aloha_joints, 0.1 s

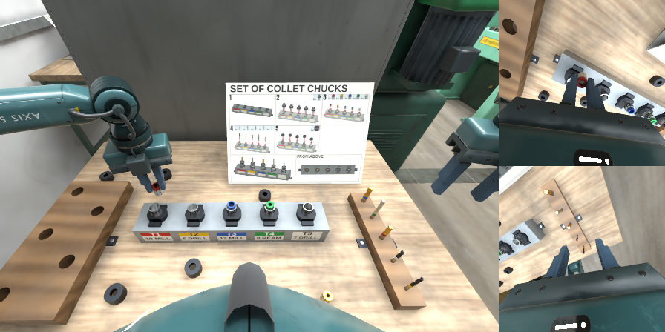R joints 108 82 -91 122 -79 103 -125, 341 -357 231, 0 -1 -100, -25 -97 1, 50. L joints 101 51 -104 111 -85 82 -105, 428 215 141, 0 0 -100, 28 -96 0, 18. Torso joints 435. Base. Head 0 44. Camera 111 0 507, 72 0 -69, 0 -100 0
[1.770, 0.895, -1.820, 1.940, -1.490, 1.439, -1.835, 0.16, 1.887, 1.435, -1.594, 2.133, -1.380, 1.800, -2.175, 0.46, 0.435, 0.000, 0.000, 0.000, 0.000, 0.767]

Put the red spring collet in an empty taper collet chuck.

[1.795, 0.960, -1.841, 2.046, -1.490, 1.441, -1.796, 0.08, 1.886, 1.435, -1.595, 2.133, -1.382, 1.798, -2.175, 0.46, 0.436, 0.000, 0.000, 0.000, 0.000, 0.767]
